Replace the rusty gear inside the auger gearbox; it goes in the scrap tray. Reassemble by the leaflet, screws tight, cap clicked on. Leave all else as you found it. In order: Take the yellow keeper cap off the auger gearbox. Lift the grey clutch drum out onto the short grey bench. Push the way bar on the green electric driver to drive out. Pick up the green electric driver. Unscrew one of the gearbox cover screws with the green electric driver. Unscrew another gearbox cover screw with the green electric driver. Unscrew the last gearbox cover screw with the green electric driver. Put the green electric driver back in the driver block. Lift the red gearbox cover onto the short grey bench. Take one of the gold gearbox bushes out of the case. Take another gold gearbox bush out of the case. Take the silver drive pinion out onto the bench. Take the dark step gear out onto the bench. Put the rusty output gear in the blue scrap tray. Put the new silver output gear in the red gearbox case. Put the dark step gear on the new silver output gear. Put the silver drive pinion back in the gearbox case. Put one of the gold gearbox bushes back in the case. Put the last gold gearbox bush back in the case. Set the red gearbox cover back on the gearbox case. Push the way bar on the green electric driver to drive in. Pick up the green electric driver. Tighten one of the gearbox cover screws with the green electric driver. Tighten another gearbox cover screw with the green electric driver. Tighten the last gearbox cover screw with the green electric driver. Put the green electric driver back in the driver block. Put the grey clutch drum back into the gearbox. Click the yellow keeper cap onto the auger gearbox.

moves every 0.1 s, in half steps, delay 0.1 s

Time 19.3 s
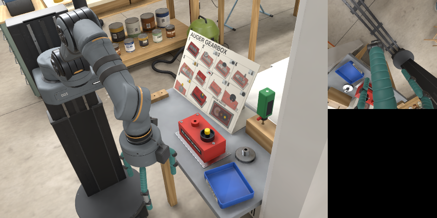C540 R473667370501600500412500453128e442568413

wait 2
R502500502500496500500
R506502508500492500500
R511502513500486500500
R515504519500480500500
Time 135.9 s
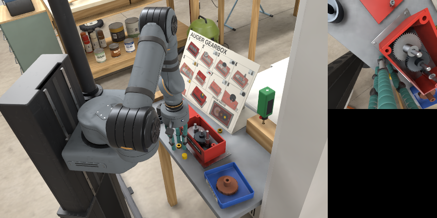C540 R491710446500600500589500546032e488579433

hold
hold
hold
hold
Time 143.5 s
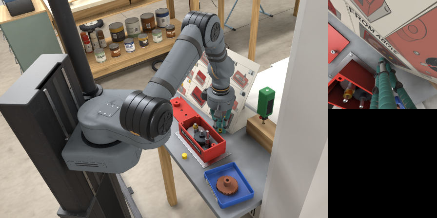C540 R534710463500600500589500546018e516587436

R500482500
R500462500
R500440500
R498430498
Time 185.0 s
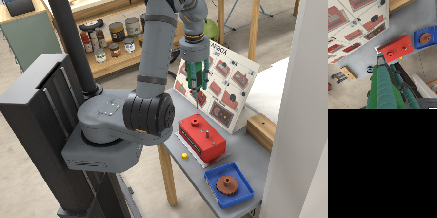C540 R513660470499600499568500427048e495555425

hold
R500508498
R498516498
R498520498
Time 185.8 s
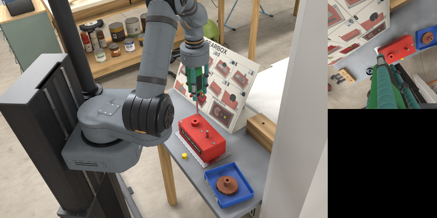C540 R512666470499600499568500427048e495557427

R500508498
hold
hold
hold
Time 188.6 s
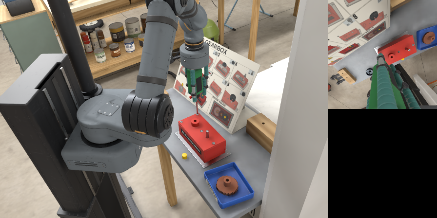C540 R512667470499600499568500427048e496558427

hold
hold
hold
hold
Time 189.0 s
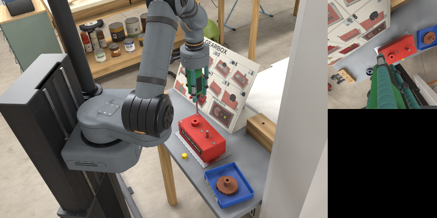C540 R512667470499600500568501426048e496558427

hold
hold
hold
hold
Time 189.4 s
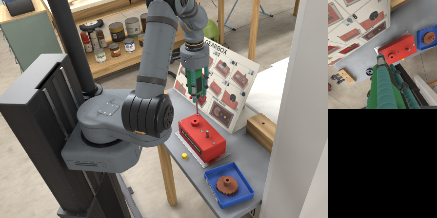C540 R512667470499600500568501426048e496558427

hold
hold
hold
hold
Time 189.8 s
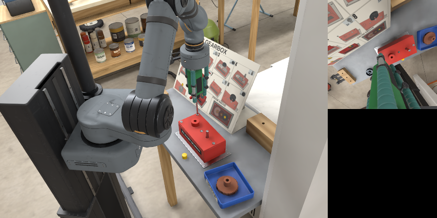C540 R512667470499600500568501427048e496558427

hold
hold
hold
hold
hold
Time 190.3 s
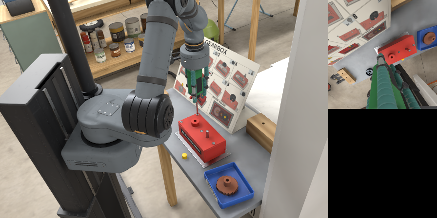C540 R512667470499600500568501427048e496558427

hold
R500506498
R500506498500504498500
hold
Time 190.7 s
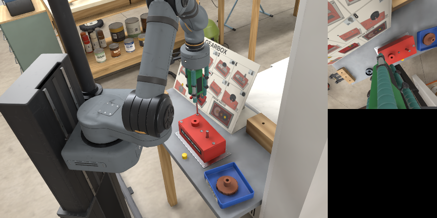C540 R512667470498600499569501428048e496558427

hold
hold
hold
hold
hold
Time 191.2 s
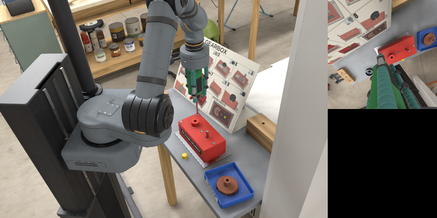C540 R512667470499600500569500428048e496558427

R500502500500500500500
R500498500500496500500
R500488500
R500478500
hold
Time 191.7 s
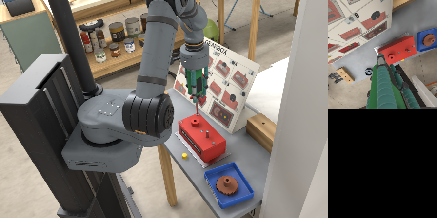C540 R512667470499600500571500429048e496558427

R500492498
hold
hold
R506478498
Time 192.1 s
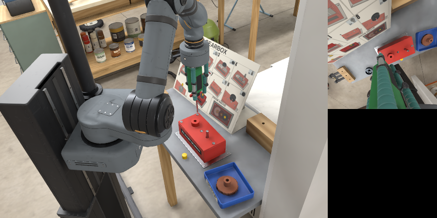C540 R512665470499600500571500429048e495557426

R516458495
R545458487e515496481
R575472476498502500500
R596486469
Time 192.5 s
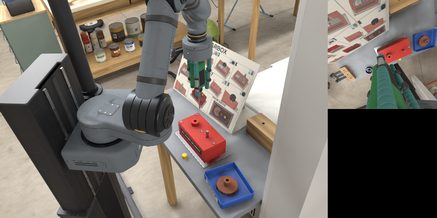C540 R517658469499600500571500429048e496555423

R602496468
R604500466500502498500
R604500466
R602500466
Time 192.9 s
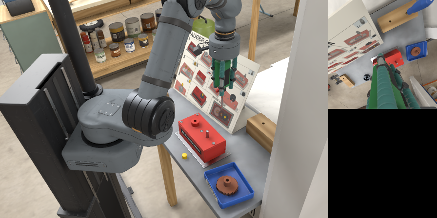C540 R539657462498600499569500428048e507558421

R604502468500502498500
R604504468
R598508469500502498500
R573516476
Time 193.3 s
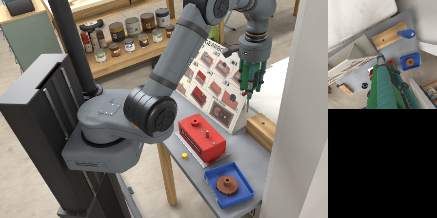C540 R562657455498600499569501427048e520564420

R545522485
R524516495
R510506499
R502500500
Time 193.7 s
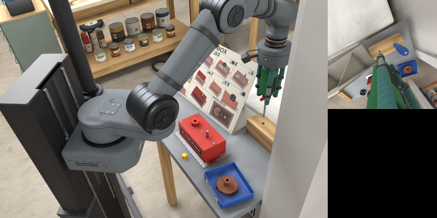C540 R573661451499600499568500427048e528569420

hold
hold
hold
hold
R500510500
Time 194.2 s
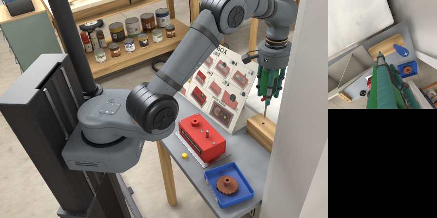C540 R574662451499600499568500427048e528569420

R500522500
R500528500
R500528500
R500528500
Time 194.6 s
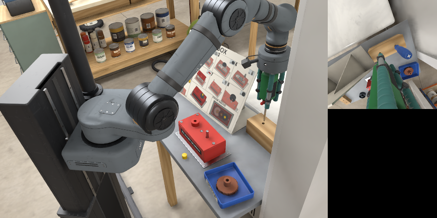C540 R574667451499600499568500427048e529571421

R498526498
R498514498
hold
R500498500500502500500
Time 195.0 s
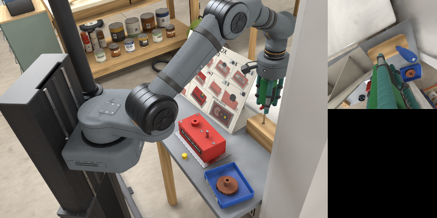C540 R574671451499600499568500427048e530574421

hold
hold
R500516500e502516498
R500536500
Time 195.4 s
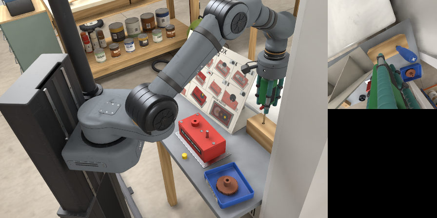C540 R574672451499600499568500426048e530574421

R500548500
R500548500
R498536500
R500522500
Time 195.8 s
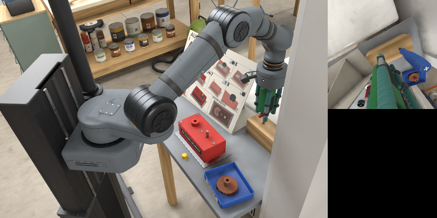C540 R574682451499600499568500426048e532580422

R500508498
hold
hold
R500498500500500500520
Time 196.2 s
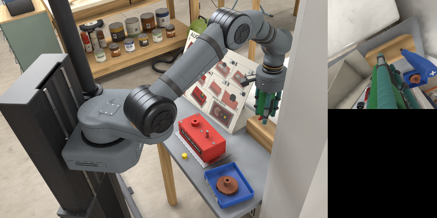C540 R574684451499600499568500426048e533582422

R500496500
R500494500
R498492500
R500474500
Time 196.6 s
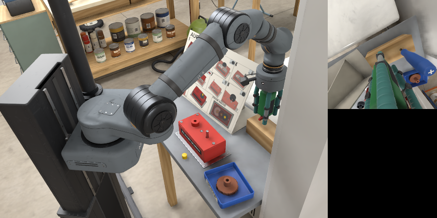C540 R574683451499600499568500426066e533581422

R500452500
R500430500
R498416500
R500412500
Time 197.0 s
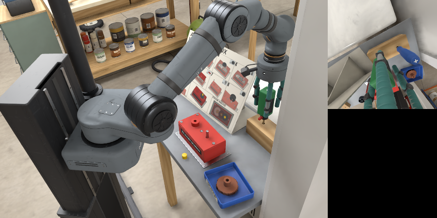C540 R574671451500600500568500426068e531576421

R500414500498498500500
R490422505498492500500
R475436511500484502500
R447466521500476502500
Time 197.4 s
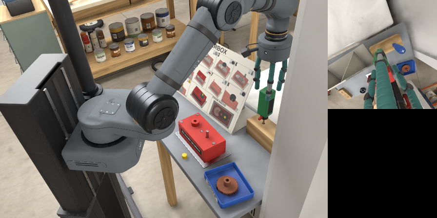C540 R572653452500600500571500429068e526567420

R423496528498470500500
R408518533498466500500
R404530535500466502500
R402536537500468502500
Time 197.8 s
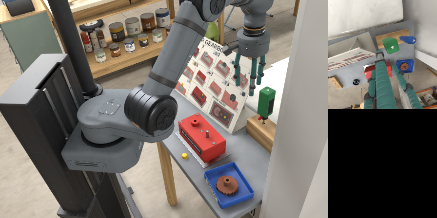C540 R555653458500600499585499448068e517560420

R404538535500468502500e455500511
R404538537500468502500e457500516
R404538535500468502500e459502520
R402538537500466502500e457502522
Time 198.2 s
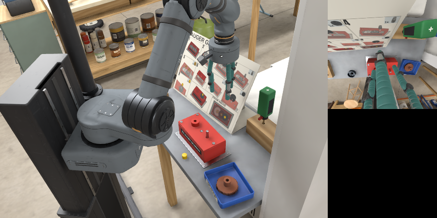C540 R534662466500600499595499470068e507559423

R404538535502466502500
R404538535502468502500
R404538535500468502500
R404540537500468502500
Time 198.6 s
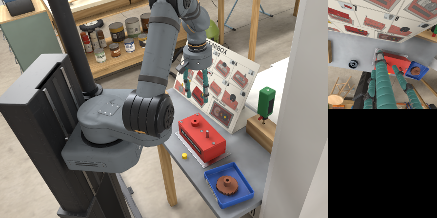C540 R516669472501600499600499492068e497560429

R404540537500466500500
R404538535500466500500
R404538535502468502500
R404542535502468502500
